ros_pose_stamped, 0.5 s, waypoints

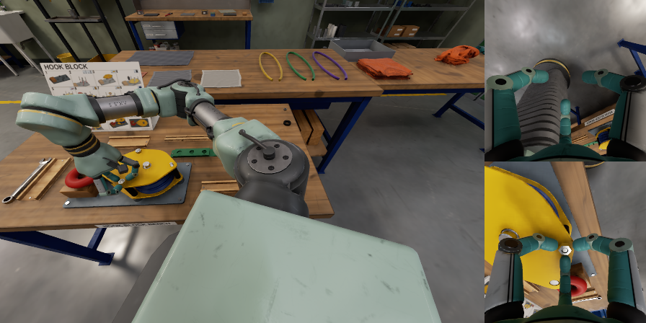R 475 -222 930, 0 0 -100, 59 81 0, 25, tips 0 -21 133, 18 11 133, -17 10 132. L 415 410 1055, 0 -1 -100, 100 9 0, 57, tips 0 36 138, 32 -18 138, -32 -18 138. Base. Head -73 50. Camera 48 -73 1353, 18 -61 -77, -96 -29 0
right_pose: {position: {x: 0.4752, y: -0.2222, z: 0.9296}, orientation: {x: 0.308, y: 0.952, z: -0.001, w: 0.000}}
right_gripper: {position: 0.0253}
right_thumb: {thumb_x: 0.0000, thumb_y: -0.0209, thumb_z: 0.1327}
right_index: {index_x: 0.0182, index_y: 0.0106, index_z: 0.1325}
right_middle: {middle_x: -0.0174, middle_y: 0.0100, middle_z: 0.1321}
left_pose: {position: {x: 0.4146, y: 0.4100, z: 1.0546}, orientation: {x: 0.673, y: 0.739, z: -0.002, w: 0.001}}
left_gripper: {position: 0.0569}
left_thumb: {thumb_x: 0.0000, thumb_y: 0.0363, thumb_z: 0.1379}
left_index: {index_x: 0.0318, index_y: -0.0180, index_z: 0.1381}
left_middle: {middle_x: -0.0318, middle_y: -0.0179, middle_z: 0.1377}
base: {forward: 0.0000, left: 0.0000, turn_left: 0.000}
head: {pan: -1.274, tilt: 0.874}

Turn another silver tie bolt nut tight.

right_pose: {position: {x: 0.4743, y: -0.2225, z: 0.9295}, orientation: {x: -0.286, y: 0.958, z: -0.002, w: 0.000}}
right_gripper: {position: 0.0247}
right_thumb: {thumb_x: 0.0000, thumb_y: -0.0202, thumb_z: 0.1319}
right_index: {index_x: 0.0183, index_y: 0.0108, index_z: 0.1325}
right_middle: {middle_x: -0.0168, middle_y: 0.0096, middle_z: 0.1322}
left_pose: {position: {x: 0.4144, y: 0.4099, z: 1.0546}, orientation: {x: 0.673, y: 0.739, z: -0.002, w: 0.001}}
left_gripper: {position: 0.0566}
left_thumb: {thumb_x: 0.0000, thumb_y: 0.0363, thumb_z: 0.1380}
left_index: {index_x: 0.0318, index_y: -0.0181, index_z: 0.1382}
left_middle: {middle_x: -0.0324, middle_y: -0.0178, middle_z: 0.1379}
base: {forward: 0.0002, left: 0.0000, turn_left: 0.000}
head: {pan: -1.273, tilt: 0.874}
